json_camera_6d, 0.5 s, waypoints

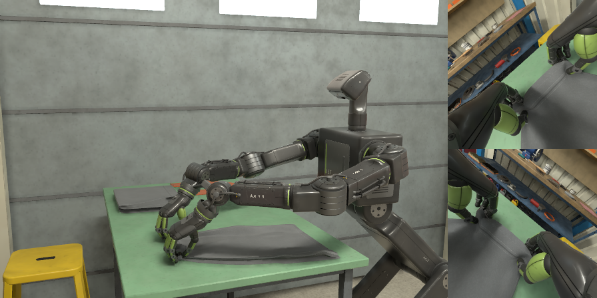R -160 286 1362, 6 100 6, -87 8 -49, 4, tips 18 45 118, 20 61 123, 4 67 123, -12 67 121, -28 69 110. L -119 308 1223, -1 97 25, 100 -1 9, 6, tips 17 -43 118, 20 -61 123, 4 -66 123, -12 -67 122, -27 -69 109. Base. Camera 1329, 0 -99 -16
{"right": {"position": [-0.160, 0.286, 1.362], "rotation": [0.489, 0.020, -0.872, -0.870, 0.080, -0.486], "gripper": 0.004, "thumb": [0.018, 0.045, 0.118], "index": [0.020, 0.061, 0.123], "middle": [0.004, 0.067, 0.123], "ring": [-0.012, 0.067, 0.121], "little": [-0.028, 0.069, 0.110]}, "left": {"position": [-0.119, 0.308, 1.223], "rotation": [-0.088, -0.251, 0.964, 0.996, -0.008, 0.089], "gripper": 0.006, "thumb": [0.017, -0.043, 0.118], "index": [0.020, -0.061, 0.123], "middle": [0.004, -0.066, 0.123], "ring": [-0.012, -0.067, 0.122], "little": [-0.027, -0.069, 0.109]}, "base": [0.000, 0.000, 0.000]}

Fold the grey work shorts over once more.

{"right": {"position": [-0.156, 0.290, 1.365], "rotation": [0.488, 0.022, -0.873, -0.871, 0.081, -0.485], "gripper": 0.000, "thumb": [0.017, 0.047, 0.118], "index": [0.021, 0.055, 0.122], "middle": [0.004, 0.061, 0.123], "ring": [-0.013, 0.060, 0.122], "little": [-0.028, 0.062, 0.110]}, "left": {"position": [-0.113, 0.313, 1.226], "rotation": [-0.088, -0.255, 0.963, 0.996, -0.006, 0.089], "gripper": 0.000, "thumb": [0.017, -0.045, 0.120], "index": [0.021, -0.056, 0.123], "middle": [0.004, -0.061, 0.123], "ring": [-0.012, -0.060, 0.122], "little": [-0.027, -0.062, 0.109]}, "base": [0.000, 0.000, 0.000]}
